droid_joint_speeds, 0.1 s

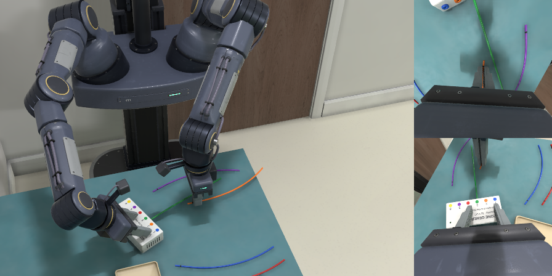R joints 11 83 36 22 -17 95 -111, 635 -111 50, -28 61 -74, 91 42 0, 49. L joints -10 63 11 70 -34 58 -50, 571 44 28, 0 0 -100, -100 -5 0, 3. Torso joints 502. Camera 1517 -167 1193, -69 17 -70, 22 98 2

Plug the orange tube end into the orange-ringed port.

[0.00, 0.00, 0.00, 0.00, 0.00, 0.00, 0.00, 0.55, -0.22, 0.16, -0.08, -0.38, 0.16, 0.21, 0.52, 1.00, 0.000]
